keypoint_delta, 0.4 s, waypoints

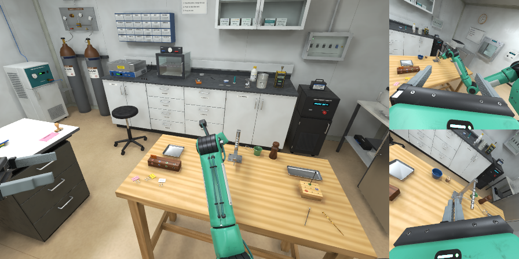R 103 481 709, 25 52 82, 80 -58 12, 4. L -322 279 321, 84 11 53, 54 -20 -82, 110. Camera 704, 0 50 87, 100 0 0

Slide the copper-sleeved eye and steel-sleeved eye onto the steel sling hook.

R501499501501500498494506497 L500500499
